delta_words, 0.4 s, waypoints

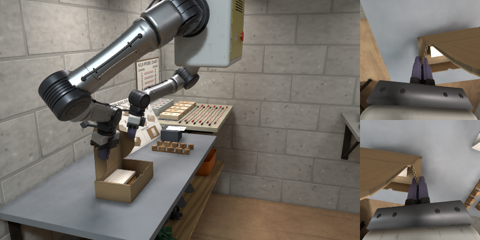R -227 445 1342, -26 96 0, -5 -1 100, 2. L -296 445 1100, -22 96 15, 57 1 82, 2. Base. Camera 639, 0 27 96, 100 1 0

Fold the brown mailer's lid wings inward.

R right 11 down 9 near 26 cw 27 tipleft 8 close 2 L right 24 down 9 away 17 tipaway 4 ccw 26 tipleft 7 close 2 B500500500
